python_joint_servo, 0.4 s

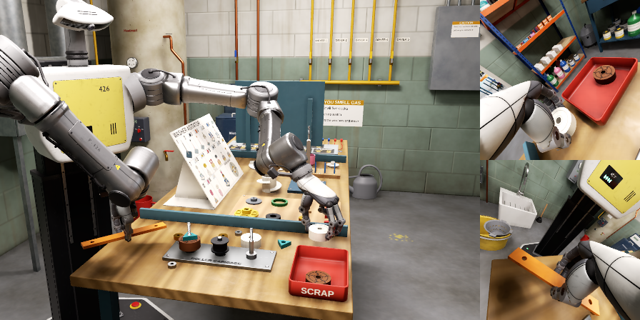R joints 101 38 -128 100 -31 56 48, 425 -79 854, 0 0 -100, -98 20 0, 23, tips 15 31 134, 26 69 135, 7 70 135, -11 47 60. L joints 67 58 -86 92 43 -53 81, 763 306 846, 1 0 -100, -98 -18 -1, 47, tips 13 -19 134, 26 -82 136, 7 -83 135, -11 -47 60. Torso joints 689. Base. Camera 1366 -557 1324, -70 67 -26, 69 72 -1
right.servo_j([1.768, 0.658, -2.239, 1.750, -0.539, 0.969, 0.840])
right.gripper.move(0.023)
right.move_thumb(0.015, 0.031, 0.134)
right.move_index(0.026, 0.069, 0.135)
right.move_middle(0.007, 0.070, 0.135)
right.move_ring(-0.011, 0.047, 0.060)
left.servo_j([1.178, 1.017, -1.497, 1.610, 0.750, -0.932, 1.405])
left.gripper.move(0.047)
left.move_thumb(0.013, -0.019, 0.134)
left.move_index(0.026, -0.082, 0.136)
left.move_middle(0.007, -0.083, 0.135)
left.move_ring(-0.011, -0.047, 0.060)
torso.move(0.689)
base.move(0.000, 0.000, 0.000)

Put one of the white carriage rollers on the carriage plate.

right.servo_j([1.771, 0.660, -2.239, 1.751, -0.538, 0.970, 0.841])
right.gripper.move(0.008)
right.move_thumb(0.014, 0.051, 0.128)
right.move_index(0.025, 0.059, 0.132)
right.move_middle(0.006, 0.060, 0.131)
right.move_ring(-0.011, 0.046, 0.061)
left.servo_j([1.239, 1.051, -1.507, 1.777, 0.802, -0.876, 1.242])
left.gripper.move(0.032)
left.move_thumb(0.014, -0.040, 0.130)
left.move_index(0.024, -0.073, 0.134)
left.move_middle(0.007, -0.072, 0.132)
torso.move(0.688)
